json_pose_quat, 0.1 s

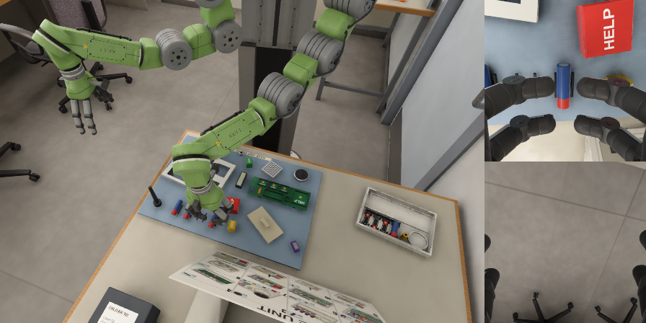R 335 -522 946, 0 0 -100, 99 11 0, 126, tips 18 -74 147, 18 74 147, -18 74 147, -18 -74 147. L 567 -89 843, 2 10 -99, 17 98 10, 16, tips 18 16 131, 18 -16 130, -18 -16 131, -18 16 131. Base. Camera 908 64 1579, -59 -12 -80, -18 98 0
{"right": {"position": [0.335, -0.522, 0.946], "rotation": [0.000, 0.668, 0.744, 0.001], "gripper": 0.126, "thumb": [0.018, -0.074, 0.147], "index": [0.018, 0.074, 0.147], "middle": [-0.018, 0.074, 0.147], "ring": [-0.018, -0.074, 0.147]}, "left": {"position": [0.567, -0.089, 0.843], "rotation": [0.005, 0.084, 0.995, 0.052], "gripper": 0.016, "thumb": [0.018, 0.016, 0.131], "index": [0.018, -0.016, 0.130], "middle": [-0.018, -0.016, 0.131], "ring": [-0.018, 0.016, 0.131]}, "base": [0.000, 0.000, 0.000]}

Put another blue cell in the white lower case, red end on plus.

{"left": {"position": [0.567, -0.088, 0.836], "thumb": [0.018, 0.016, 0.130], "index": [0.018, -0.016, 0.131]}}
